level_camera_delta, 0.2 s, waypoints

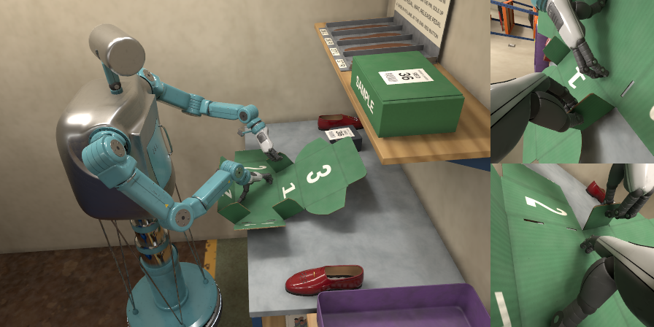R -48 1054 1209, 2 100 2, 74 -3 67, 96, tips 15 -37 105, 21 130 107, 4 131 108. L 59 964 1325, 57 81 8, -13 -1 99, 0, tips 16 -40 124, 22 -52 121, 4 -53 120. Base. Camera 1901, -5 60 80, 100 8 0

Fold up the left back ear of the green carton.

R499513497499501502500t501507506i500499501m499497503 L502500500500500499500t500501500i500499500m500499500 B500500500
